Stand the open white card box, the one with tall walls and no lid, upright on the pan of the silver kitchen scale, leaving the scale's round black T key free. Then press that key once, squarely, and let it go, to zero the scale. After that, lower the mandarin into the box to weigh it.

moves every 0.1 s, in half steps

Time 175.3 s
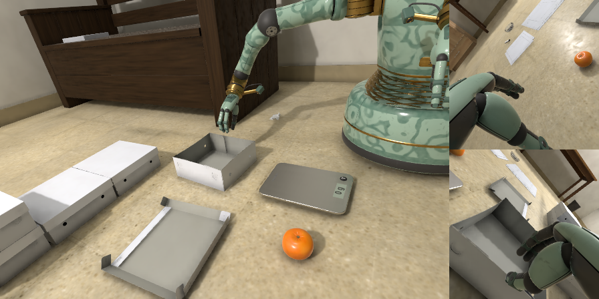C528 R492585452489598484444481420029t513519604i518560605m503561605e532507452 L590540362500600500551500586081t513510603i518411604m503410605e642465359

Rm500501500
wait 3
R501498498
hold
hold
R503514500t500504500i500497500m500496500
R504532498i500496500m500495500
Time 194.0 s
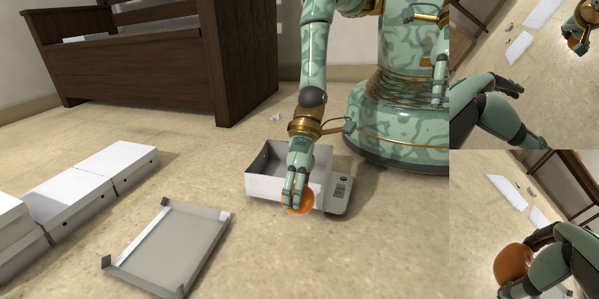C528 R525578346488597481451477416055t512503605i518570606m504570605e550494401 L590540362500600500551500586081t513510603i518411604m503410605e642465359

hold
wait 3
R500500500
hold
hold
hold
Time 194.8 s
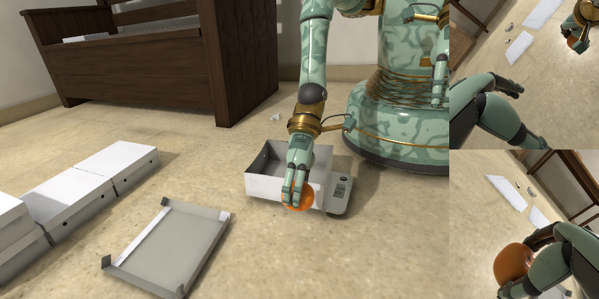C528 R525577346488597481451478416055t512503605i518570606m504570605e550493401 L590540362500600500551500586081t513510603i518411604m503410605e642465359

R504498515
R508498536
R512498560
R514500581e471482535
R517500596e463488545
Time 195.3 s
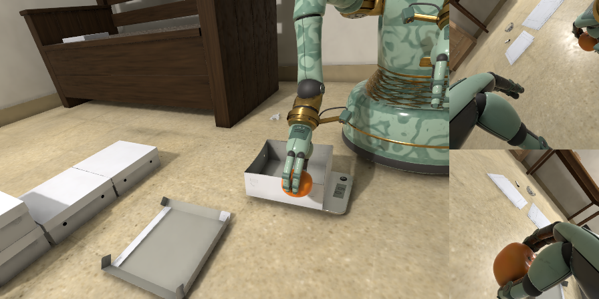C528 R528577359488597481451477416055t512503605i518570606m504570605e546489407 L590540362500600500551500586081t513510603i518411604m503410605e642465359

R520500603
R520500606
R521502604501502498500
R519510600
R517524593
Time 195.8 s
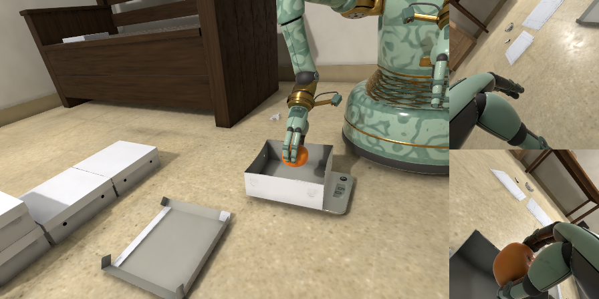C528 R533578386488597480450477416055t512503605i518570606m504570605e537488420 L590540362500600500551500586081t513510603i518411604m503410605e642465359

R513552565
R508574536
R504578515500500500500
R501568506
R502550501
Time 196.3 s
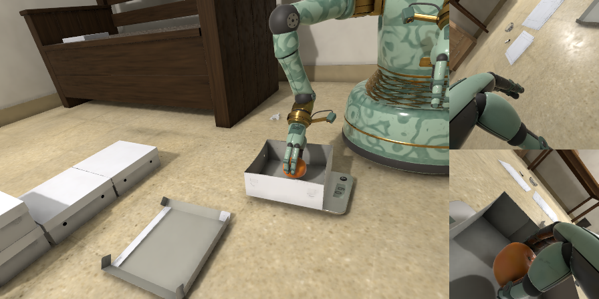C528 R535596396489597480450477416055t512503605i518570606m504570605e536507421 L590540362500600500551500586081t513510603i518411604m503410605e642465359

R500532500t501509500i500494499m500498499
R500514500t500503500i500498500m500499500
Rt500499500i500501500m500501500
R502500501t500498500i500502500m500502500
Rt500497500i500503500m500503500
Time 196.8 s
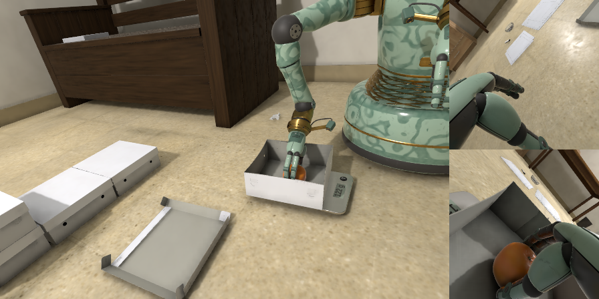C528 R535600396489597480450477416059t512501605i518572605m504572605e537511421 L590540362500600500551500586081t513510603i518411604m503410605e642465359

R500500500t500497500i500503500m500504500
Ri500503500
Rt500502500
Ri500506500m500506500
Rt500501500
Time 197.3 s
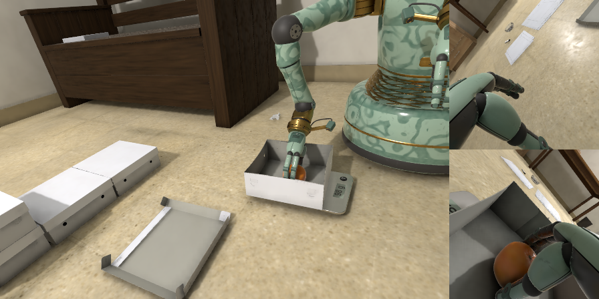C528 R535600396489597480450477416064t512500605i518577606m503576605e537512421 L590540362500600500551500586081t513510603i518411604m503410605e642465359

Rt500499500
hold
Rt500498499
R500496500t500494499i500505500m500505500
R500484500t500491498i500509498m500509500
R500470500
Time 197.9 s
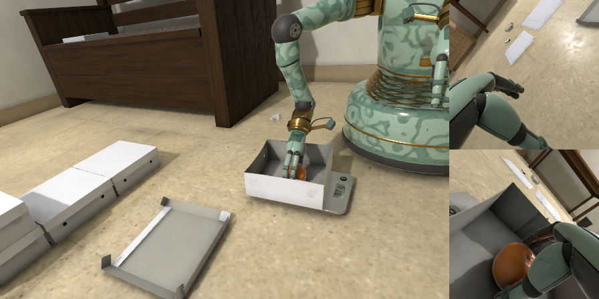C528 R535599396489597480450477416079t512494604i518586605m503585605e536510421 L590540362500600500551500586081t513510603i518411604m503410605e642465359

R500448500
R500430500
R500416500i500503499
R500408500
R500412500
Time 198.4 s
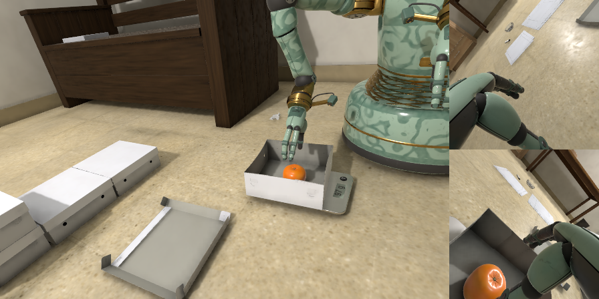C528 R535579396489597480450477416081t512490603i518587605m503589605e535491424 L590540362500600500551500586081t513510603i518411604m503410605e642465359

R500422500
R500440500
R500460500
R500480500
hold
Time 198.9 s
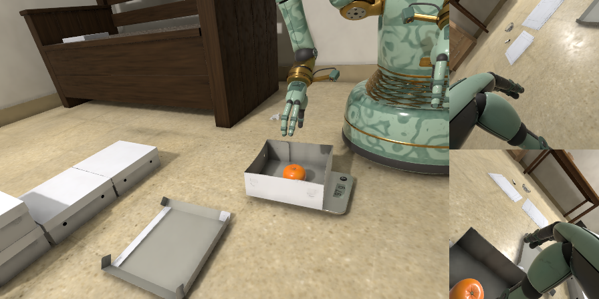C528 R535565396489597480450477416081t512490603i518588605m503589605e539476427 L590540362500600500551500586081t513510603i518411604m503410605e642465359

hold
hold
hold
hold
hold
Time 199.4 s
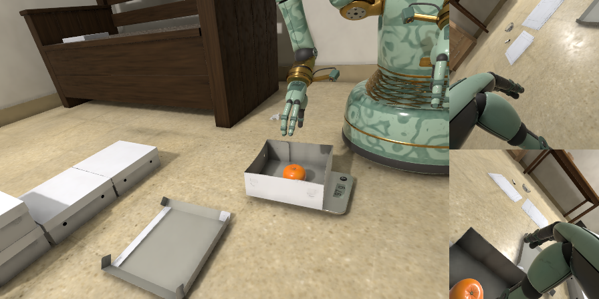C528 R535565396489597480450477416081t512490603i518588605m503589605e539476427 L590540362500600500551500586081t513510603i518411604m503410605e642465359

hold
hold
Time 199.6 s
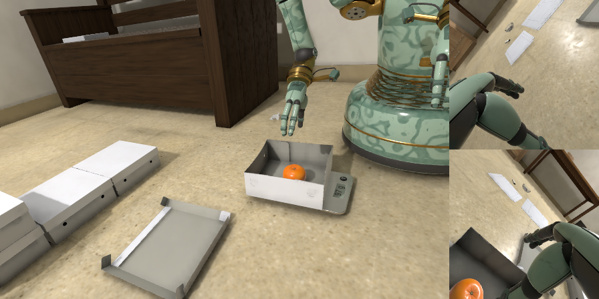C528 R535565396489597480450477416081t512490603i518588605m503589605e539476427 L590540362500600500551500586081t513510603i518411604m503410605e642465359

hold
hold
hold
hold
hold
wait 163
done
